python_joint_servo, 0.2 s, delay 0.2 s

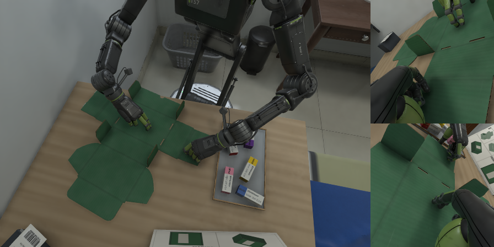R joints 38 25 -40 78 71 -72 -56, 499 -96 14, 3 3 -100, 14 99 3, 96, tips 15 -12 123, 24 106 124, 6 106 125, -10 40 66, -21 39 60. L joints 26 43 -40 90 71 -44 -31, 504 190 1, 12 -14 -98, -65 74 -18, 26, tips 16 -18 107, 16 -76 108, 6 -44 75, -10 -40 66, -22 -39 60. Torso joints 433. Base. Camera 778 271 798, -41 -20 -89, -48 88 2
right.servo_j([0.667, 0.429, -0.704, 1.362, 1.247, -1.255, -0.981])
right.gripper.move(0.096)
right.move_thumb(0.015, -0.012, 0.123)
right.move_index(0.024, 0.106, 0.124)
right.move_middle(0.006, 0.106, 0.125)
right.move_ring(-0.010, 0.040, 0.066)
right.move_little(-0.021, 0.039, 0.060)
left.servo_j([0.455, 0.751, -0.693, 1.571, 1.239, -0.760, -0.539])
left.gripper.move(0.026)
left.move_thumb(0.016, -0.018, 0.107)
left.move_index(0.016, -0.076, 0.108)
left.move_middle(0.006, -0.044, 0.075)
left.move_ring(-0.010, -0.040, 0.066)
left.move_little(-0.022, -0.039, 0.060)
torso.move(0.433)
base.move(0.000, 0.000, 0.000)

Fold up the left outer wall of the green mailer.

right.servo_j([0.660, 0.423, -0.717, 1.337, 1.234, -1.254, -0.986])
right.gripper.move(0.088)
right.move_thumb(0.018, -0.003, 0.125)
right.move_middle(0.006, 0.097, 0.127)
right.move_ring(-0.010, 0.040, 0.065)
left.servo_j([0.474, 0.766, -0.687, 1.624, 1.218, -0.799, -0.476])
left.move_thumb(0.017, -0.018, 0.107)
left.move_index(0.016, -0.076, 0.107)
left.move_ring(-0.010, -0.040, 0.065)
left.move_little(-0.021, -0.039, 0.060)
